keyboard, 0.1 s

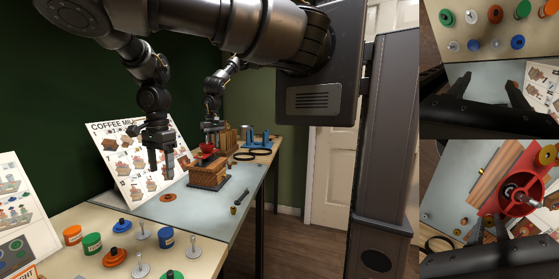R 9 213 920, 0 100 0, -91 0 -42, 23. L -152 195 541, 0 100 0, -74 0 67, 76. Base. Camera 1227, -1 19 98, 100 4 0

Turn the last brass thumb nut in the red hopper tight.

R> e13 x10
